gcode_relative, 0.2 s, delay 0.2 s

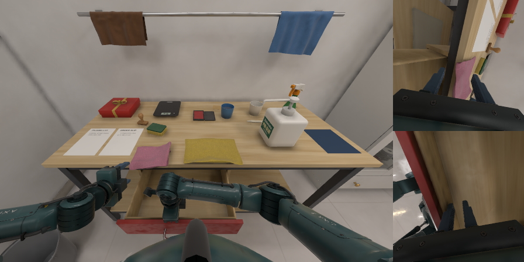R 326 84 645, 4 1 -100, 100 1 4, 19. L 414 271 779, 84 0 -54, 54 -1 84, 59. Base. Head 0 38. Camera 116 0 1217, 79 0 -62, 0 -100 0

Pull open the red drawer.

T1 G91 G1 X-5.3 Y0.0 Z0.0 A0.0 B0.0 C0.0 S19.7
T2 G91 G1 X0.0 Y0.0 Z0.0 A0.0 B0.0 C0.0 S58.7
